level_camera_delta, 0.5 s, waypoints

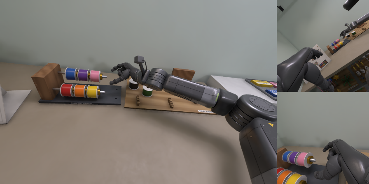R -85 279 491, -85 53 6, -10 -26 96, 48, tips 15 3 124, 15 88 125, 6 44 72, -10 40 64, -21 40 57. L -322 104 -182, 2 87 50, -3 50 -87, 96, tips 15 12 123, 21 -106 124, 4 -106 125, -13 -107 122, -28 -104 102. Base. Head -24 20. Camera 1171, 8 59 80, 99 -13 0

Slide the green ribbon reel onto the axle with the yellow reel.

R565503501503503435513t501492500i500509500m500500502r500500501l500500502 L500500500 B500500500
